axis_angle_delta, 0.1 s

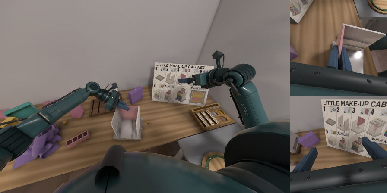R 463 -361 302, 82 7 -56, 8 -100 -1, 110. L 487 -14 143, -23 -73 -65, -95 30 0, 6. Base. Head -15 44. Camera 109 -21 587, 69 -19 -69, -26 -97 0

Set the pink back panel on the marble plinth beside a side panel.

right position: 0.0 0.0 0.0
left position: -0.1 0.0 -0.4; gripper: 0.0
base: 0.0 0.0 0.0
head: 0.1 0.0
